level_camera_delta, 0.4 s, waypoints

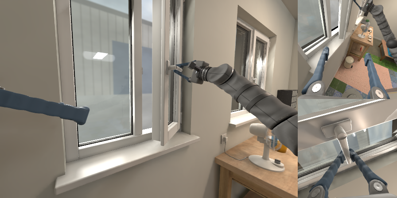R 156 -100 686, -55 -24 80, 23 -97 -13, 8. L -179 53 268, 59 38 71, 77 -3 -63, 124. Camera 1491, 0 10 100, 100 0 0

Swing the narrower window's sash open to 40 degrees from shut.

R540496488502481501492 L501500499500500500500
